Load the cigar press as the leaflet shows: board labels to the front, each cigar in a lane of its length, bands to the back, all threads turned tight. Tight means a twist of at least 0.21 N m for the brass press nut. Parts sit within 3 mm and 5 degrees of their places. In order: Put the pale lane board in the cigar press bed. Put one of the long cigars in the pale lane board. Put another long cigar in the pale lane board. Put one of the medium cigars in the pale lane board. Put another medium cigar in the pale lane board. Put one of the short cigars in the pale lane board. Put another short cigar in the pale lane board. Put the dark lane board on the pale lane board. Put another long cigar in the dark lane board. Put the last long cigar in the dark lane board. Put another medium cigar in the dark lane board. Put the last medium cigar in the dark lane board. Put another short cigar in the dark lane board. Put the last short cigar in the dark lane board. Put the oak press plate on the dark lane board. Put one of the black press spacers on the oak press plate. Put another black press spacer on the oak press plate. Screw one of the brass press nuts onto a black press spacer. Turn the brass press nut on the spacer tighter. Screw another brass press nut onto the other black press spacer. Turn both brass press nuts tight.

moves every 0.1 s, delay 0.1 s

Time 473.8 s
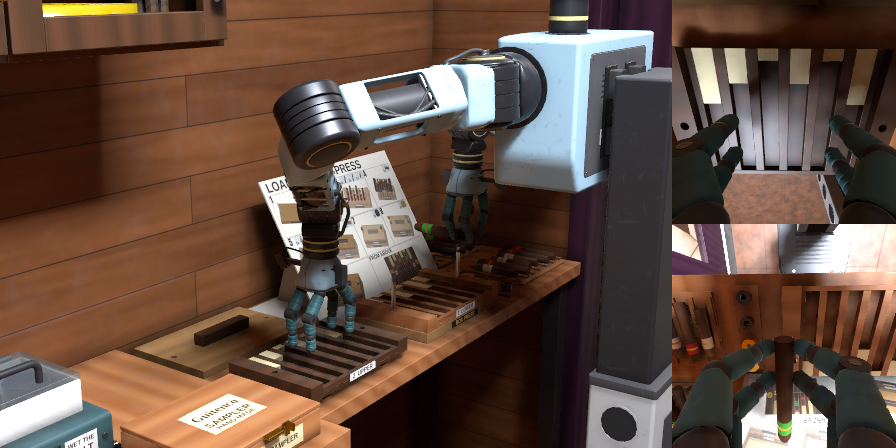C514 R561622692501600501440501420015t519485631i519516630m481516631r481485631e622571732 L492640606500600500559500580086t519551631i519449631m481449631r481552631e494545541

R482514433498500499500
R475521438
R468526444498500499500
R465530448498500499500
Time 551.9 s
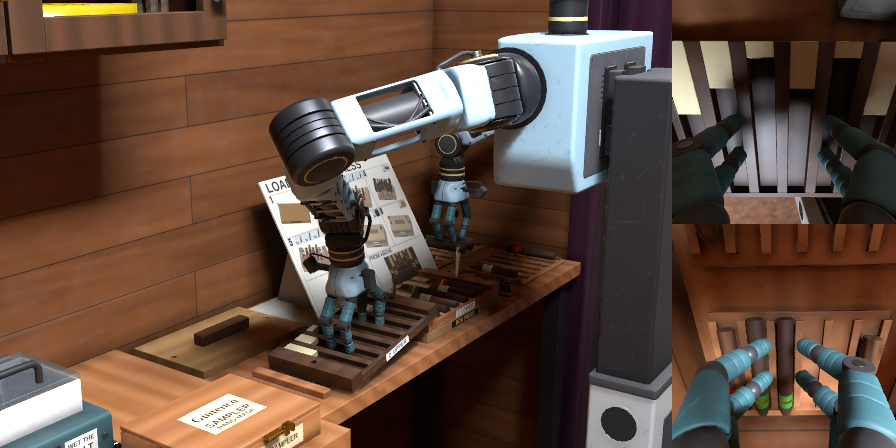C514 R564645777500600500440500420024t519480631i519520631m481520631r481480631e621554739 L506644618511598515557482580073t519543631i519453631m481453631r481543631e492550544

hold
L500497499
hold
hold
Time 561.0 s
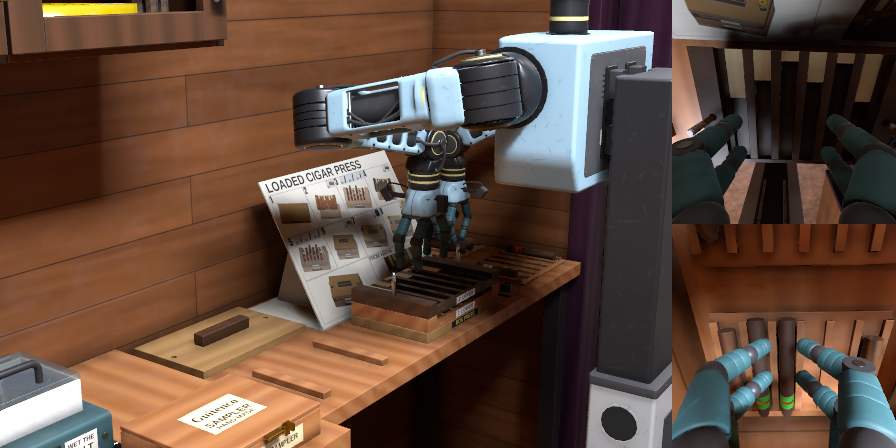C514 R565645777500600500440500420024t519480631i519520631m481520631r481480631e621554739 L535624664500600500553500585083t519550632i519450631m481451632r481550631e489551601

L453495436499464500500
L453498437499462500500
L453500439498461500500
L448501446499461500500
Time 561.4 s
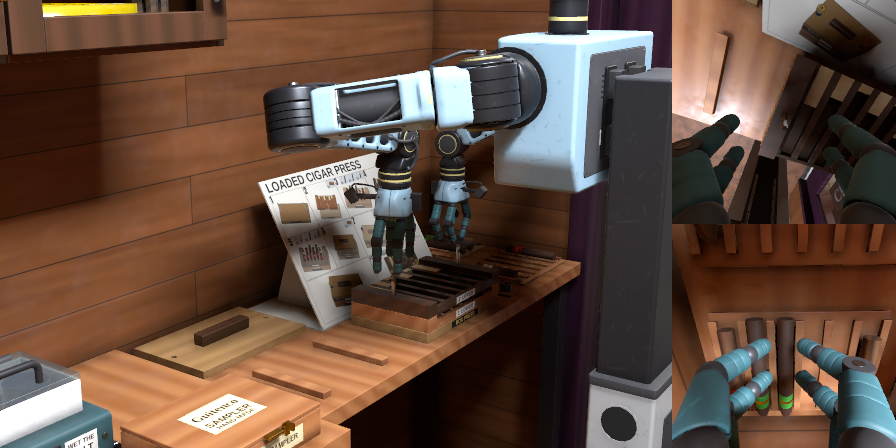C514 R564645777500600500440500420024t519480631i519520631m481520631r481480631e621554739 L520621644500600501516499599085t519551631i519449631m481450631r481551631e484548575

L442502457499461500500
L434504471499462500500e507492456
L427505485499462500500
L422506495499462500500
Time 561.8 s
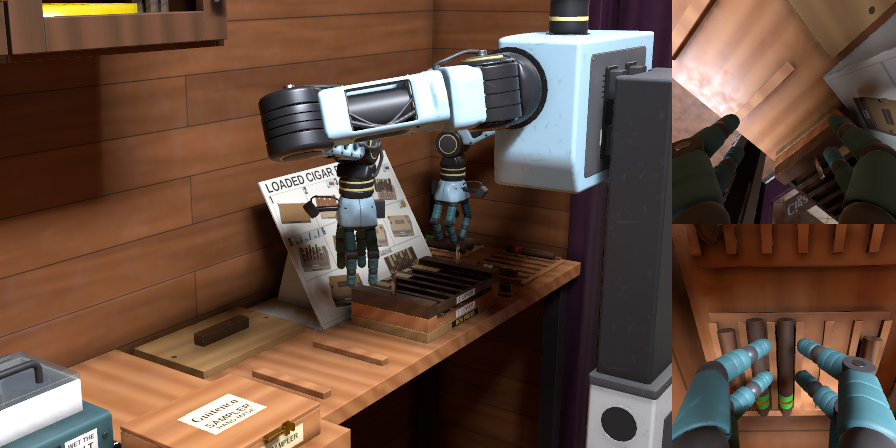C514 R565645777500600500440500420024t519480631i519520631m481520631r481480631e621554739 L501622631501600501473499596085t519551631i519449631m481450631r481551631e487546557

L420506500499462501500
L420508502499463501500
L421512503500465501500
L425521506500472501500
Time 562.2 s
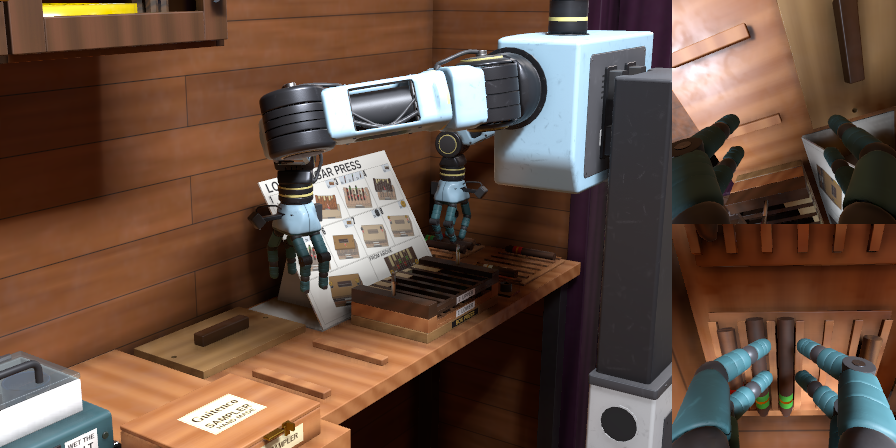C514 R564645777500600500440500420024t519480631i519520631m481520631r481480631e621554739 L475625631501600499435501576085t519551631i519449631m481450631r481551631e486547559

L432533509500481502500
L442540512500489502500
L455539512
L470530509
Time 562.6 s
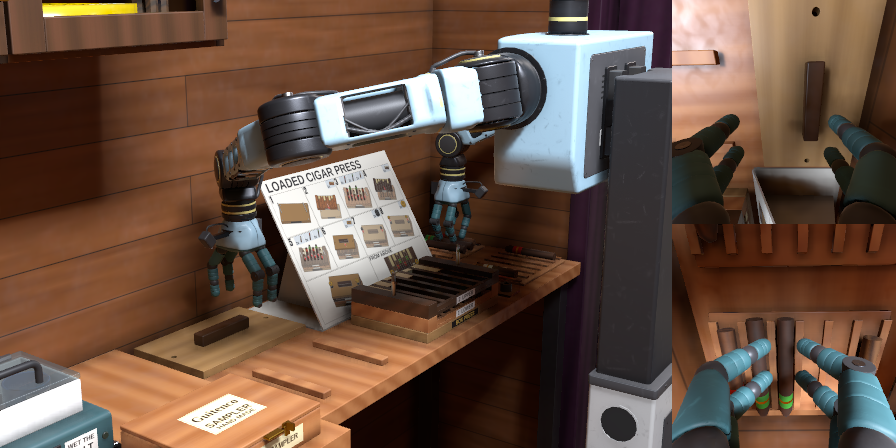C514 R564645777500600500440500420024t519480631i519520631m481520631r481480631e621554739 L453635634502600499420502560085t519551631i519449631m481450631r481551631e485553572

L484518504
hold
hold
L501500499
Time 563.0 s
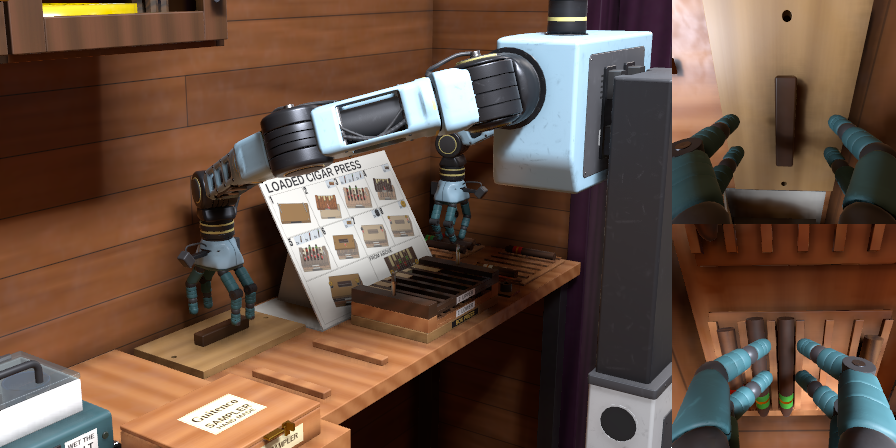C514 R564645777500600500440500420024t519480631i519520631m481520631r481480631e621554739 L446641635501600499419501559085t519551631i519449631m481450631r481551631e486556576

hold
hold
hold
L501500500
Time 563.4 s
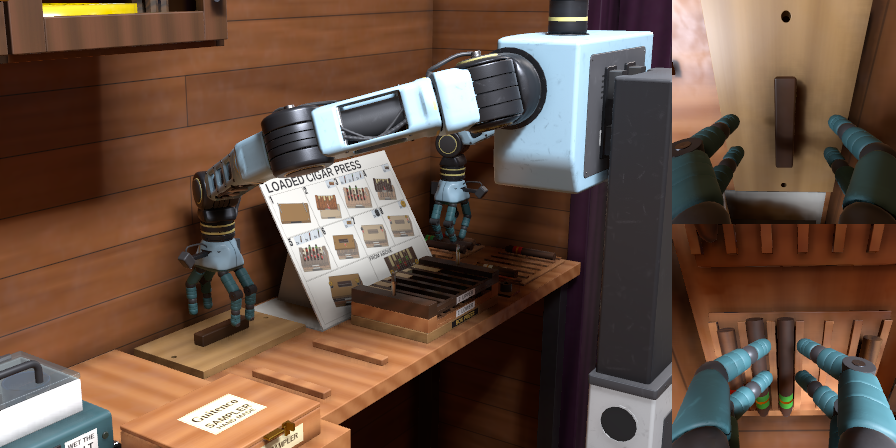C514 R564645777500600500440500420024t519480631i519520631m481520631r481480631e621554739 L446641635500600500420500559085t519551631i519449631m481450631r481551631e486556576

hold
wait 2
R500504498498500497500t500504500i500496500m500496500r500504500
R500509497496500494500t500503499i500496499m500496499r500504499
R500513497496500494500t500503500i500496500m500497500r500504500
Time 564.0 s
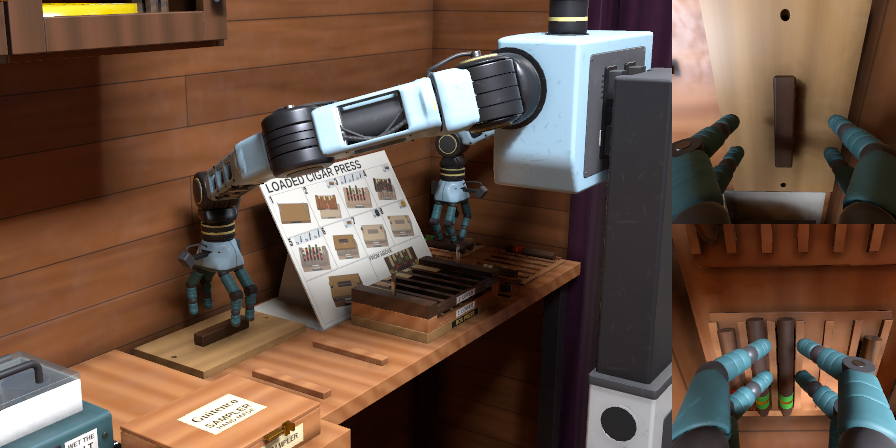C514 R564646777501600499440500420020t519482631i519518631m481518631r481482631e618555739 L447641636500600500420500559085t519551631i519449631m481450631r481551631e486556577

R501513497497500496500t500503499i500496499m500496499r500503499
R506509494t500501501i500499501m500499501r500501501
R513505489t500502499i500497499m500497499r500503499
R522501483m500497499
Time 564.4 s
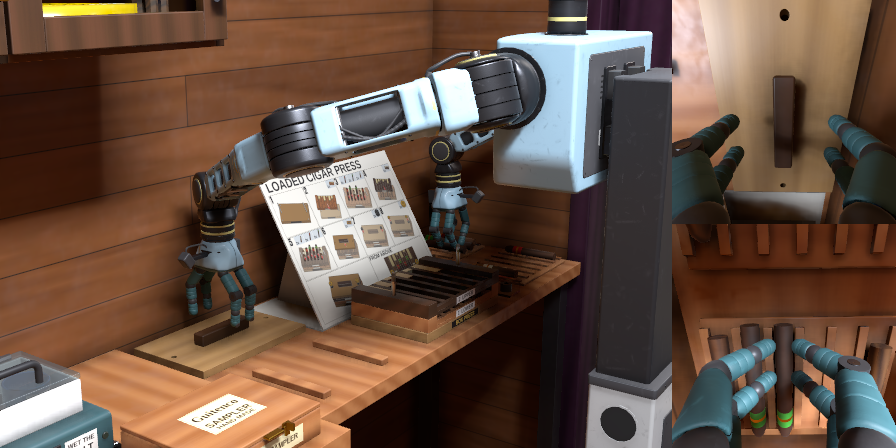C514 R565650776506600495440500420015t519484631i519515631m481515631r481484631e616557738 L446641636500600500420500559085t519551631i519449631m481450631r481551631e486556577

R529500478t500499500i500501500m500501500r500500501
R530499477t500499501
R527500479i500501500m500499500
R519500485t500502499i500497499m500496499r500504498
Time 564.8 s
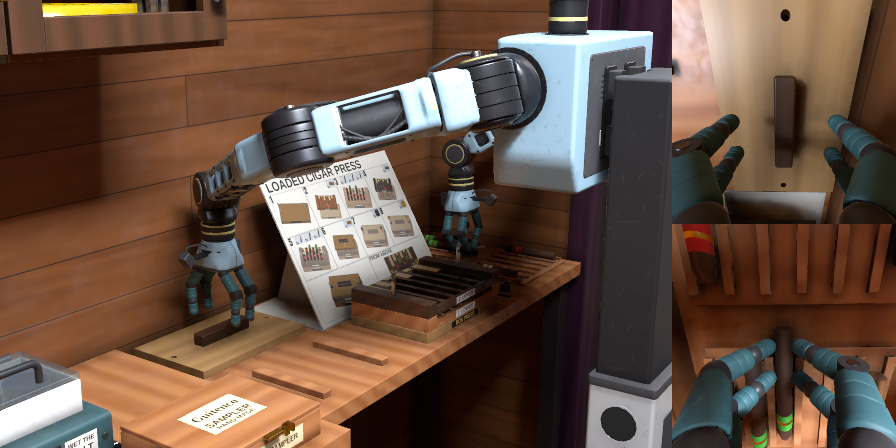C514 R574650770506600496440501420015t519484631i519515631m481516631r481484631e628554739 L447641635500600500420500559085t519551631i519449631m481450631r481551631e486556577

Rt500501500i500501500m500500501r500501499
Rt500500501i500501501
Rt500499501
hold
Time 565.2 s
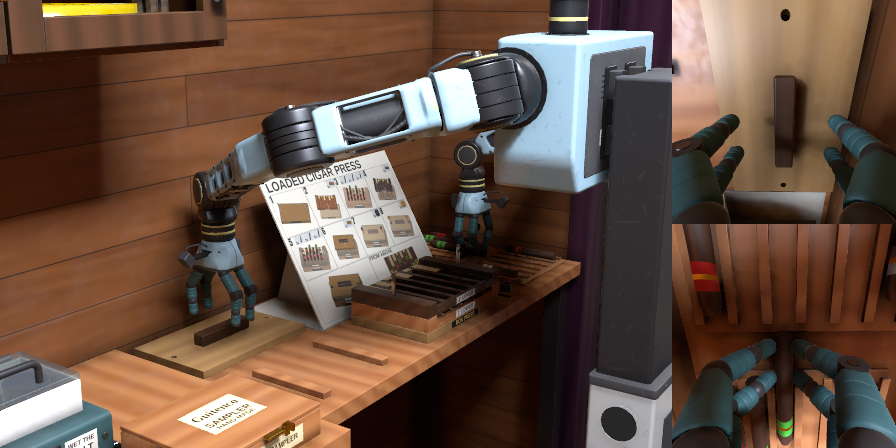C514 R577650767506600496440500420015t519485631i519515631m481517632r481484631e631553738 L446641636500600500420500559085t519551631i519449631m481450631r481551631e486556577

Rm500499499 L501499499
Rr500501500
hold
R500499498
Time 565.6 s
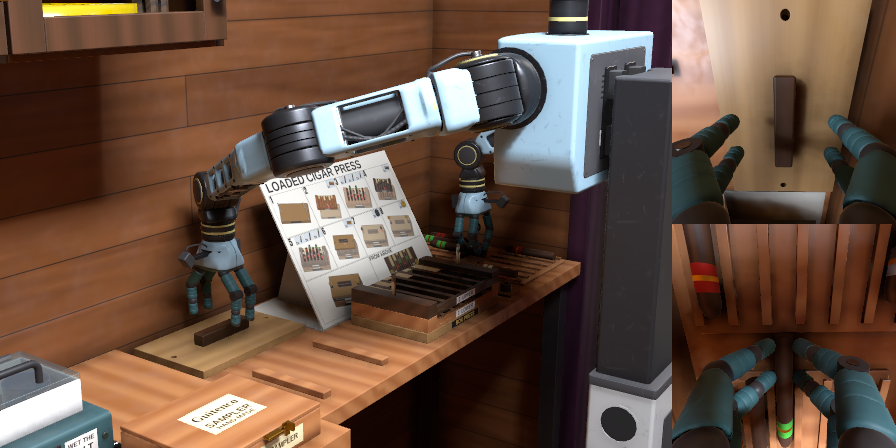C514 R577650767506600495440500420016t519484632i519516631m481517631r481484631e631553738 L447641636500600500420500559085t519551631i519449631m481450631r481551631e486556577

Rm500498500
hold
hold
Rt500495500i500505500m500504500r500496501
Rm500505499r500495500
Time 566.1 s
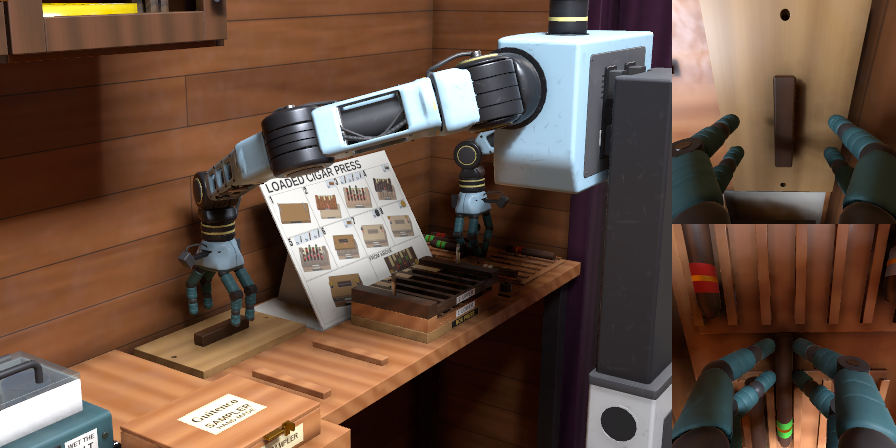C514 R577650767506600495440500420016t519484632i519516631m481516631r481483631e631553738 L447641636500600500420500559085t519551631i519449631m481450631r481551631e486556577

Rm500505499r500495500
Rm500503500
Rr500499500
R501501498503500503500
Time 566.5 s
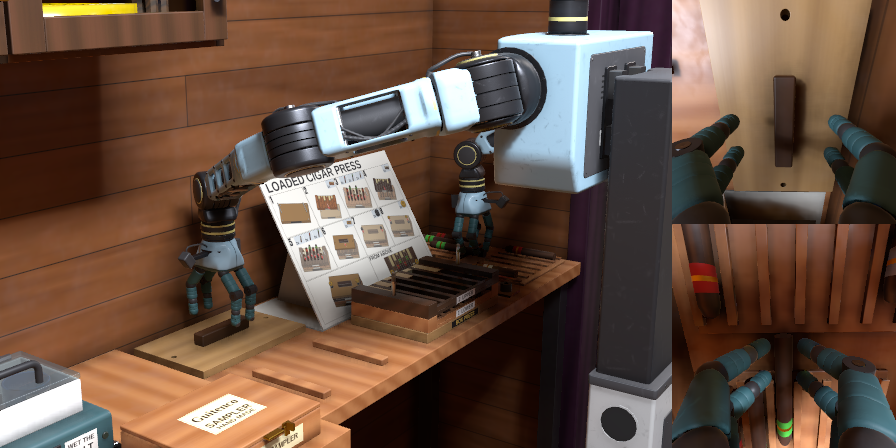C514 R577650767506600495440500420025t519479632i519521631m481521631r481478631e631553738 L447641636500600500420500559085t519551631i519449631m481450631r481551631e486556577

R502503498505500506500
R503503498505500506500
hold
hold
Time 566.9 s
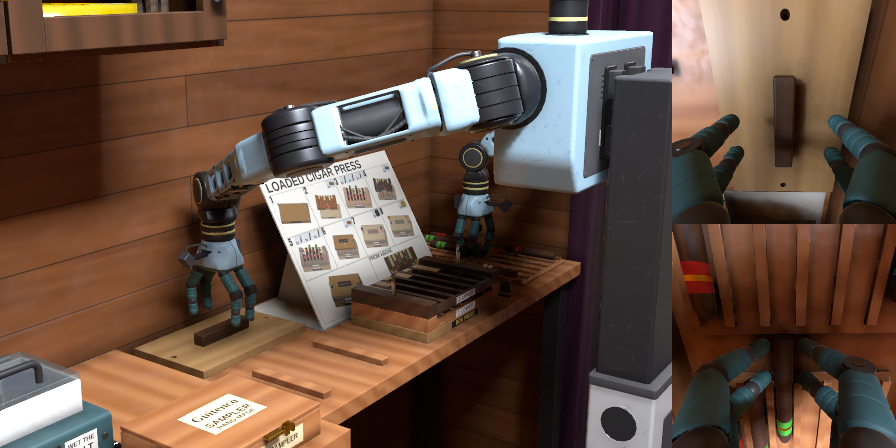C514 R578651767501600500440500420025t519479632i519521631m481522631r481478631e634553738 L447641636500600500420500559085t519551631i519449631m481450631r481551631e486556577

R500499499
hold
hold
hold
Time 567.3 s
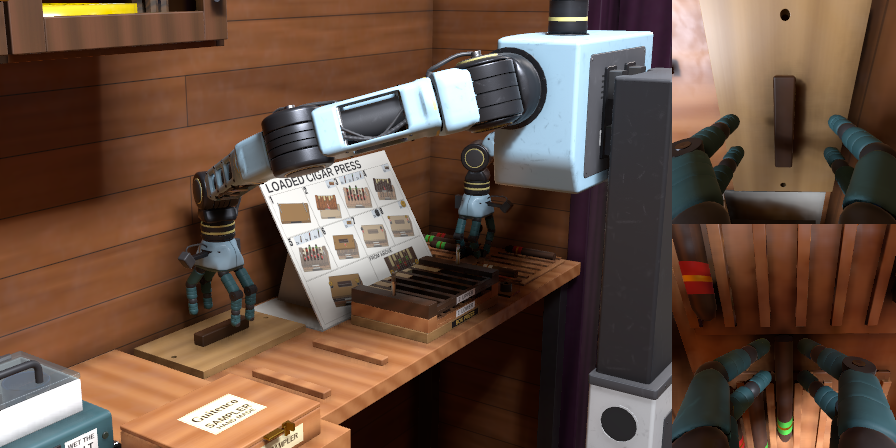C514 R577651767500600500440500420025t519479632i519521631m481522631r481478631e634553738 L447641636500600500420500559085t519551631i519449631m481450631r481551631e486556577

Rt500506500i500495500m500495500r500506500
hold
Ri500495500m500495500r500506500
Rt500504499i500496499m500496499r500504499
Rt500506497i500491497m500492497r500508497
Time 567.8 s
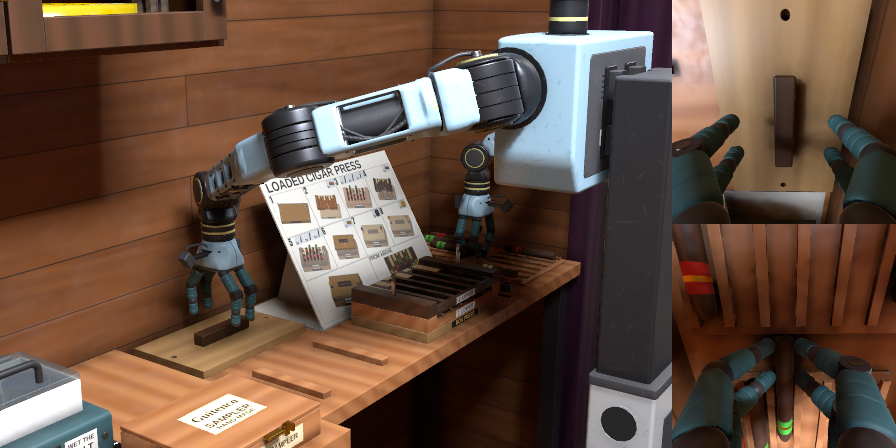C514 R577651767500600500440500420017t519484632i519517632m481517631r481484631e634553738 L447641636500600500420500559085t519551631i519449631m481450631r481551631e486556577

Ri500492497r500507497
R501498498
R503488496i500492497
R507477493
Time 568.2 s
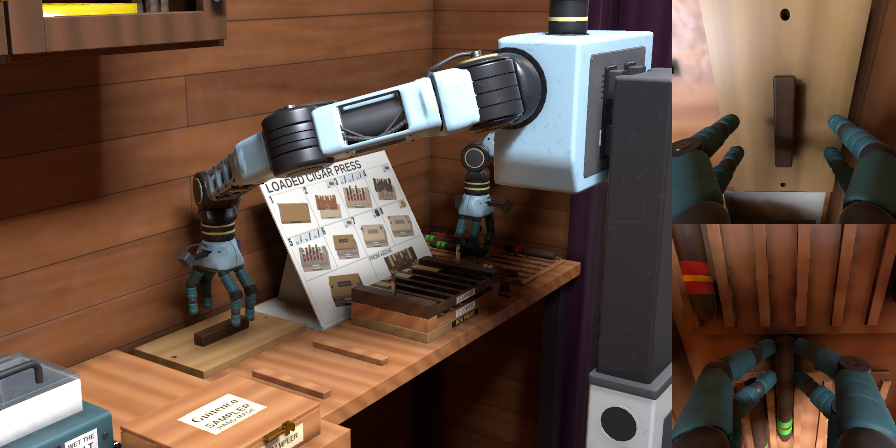C514 R578651766500600500440500420015t519485630i519516631m481516631r481485631e635552738 L447641636500600500420500559085t519551631i519449631m481450631r481551631e486556577

R516469481i500492497
R527467467t500505499
R535470455
R539474447
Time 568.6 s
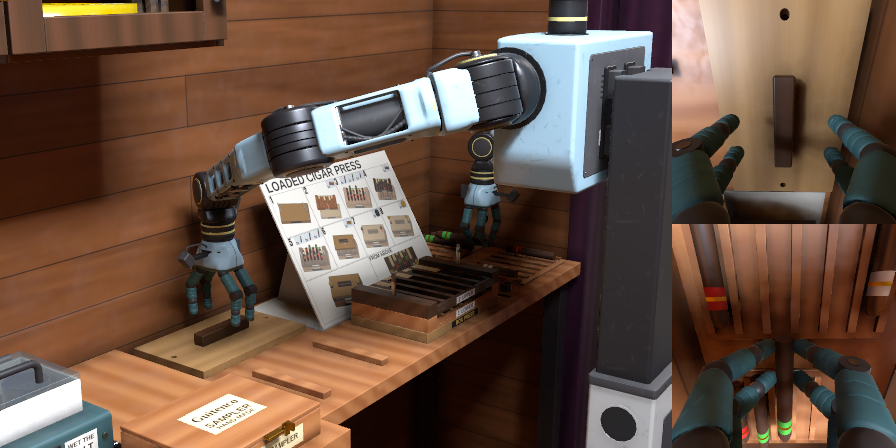C514 R583642760500600501440501420015t519485631i519516631m481516631r481485631e647547735 L446641636500600500420500559085t519551631i519449631m481450631r481551631e486556577

R533477441
R522478437
R504479435
R488480436
